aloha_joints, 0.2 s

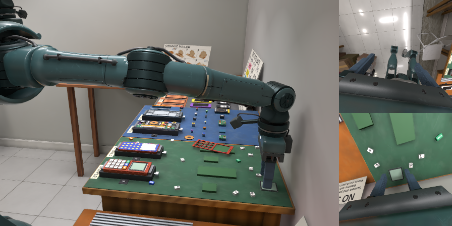R joints 96 81 -119 41 -72 76 -149, 318 -744 29, 0 0 -100, 96 28 0, 49. L joints 122 49 -90 124 -58 98 -102, 313 162 269, 0 0 -100, 0 -100 0, 110. Torso joints 370. Base. Camera -349 -828 428, 83 44 -34, 47 -88 0
[2.133, 0.848, -1.563, 2.172, -1.017, 1.705, -1.775, 1.00, 1.673, 1.416, -2.082, 0.722, -1.248, 1.319, -2.597, 0.44, 0.370, 0.000, 0.000, 0.000]

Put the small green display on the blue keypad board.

[2.133, 0.848, -1.564, 2.173, -1.018, 1.705, -1.775, 1.00, 1.651, 1.407, -2.083, 0.714, -1.230, 1.306, -2.601, 0.44, 0.370, 0.000, 0.000, 0.000]
